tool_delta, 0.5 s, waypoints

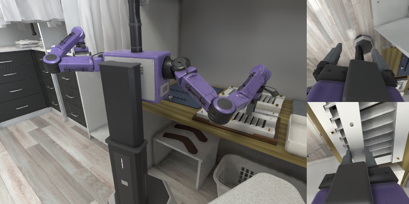R 517 429 822, -1 100 2, 69 -1 72, 40. L -523 238 1273, 0 100 0, 92 0 39, 94. Base. Camera 528, -1 40 92, 100 2 0

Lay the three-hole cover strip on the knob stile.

R487438518501500488490 L500500500500500500500 B500500500
